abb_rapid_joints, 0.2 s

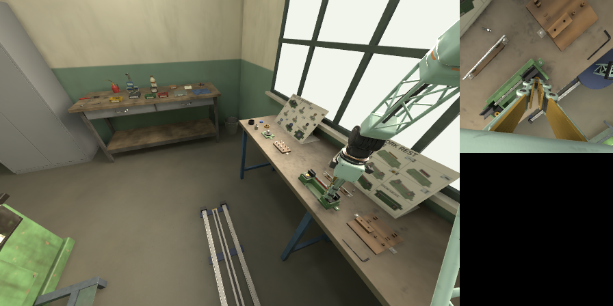R joints -4 37 115 0 28 96, 716 48 77, 0 0 -100, -100 4 0, 8. Torso joints 147. Base. Camera 55 253 728, 68 38 -63, 49 -87 0
MoveAbsJ [-4.0,36.9,114.8,-0.3,28.5,96.4], vmax, fine, tool0;
g_MoveTo 8.2;
Set_torso [147.4];
Set_base [0.0,0.0,0.0];

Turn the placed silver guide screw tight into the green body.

MoveAbsJ [-4.0,36.7,114.9,-0.3,28.5,91.9], vmax, fine, tool0;
g_MoveTo 23.7;
Set_base [0.1,-0.1,0.0];
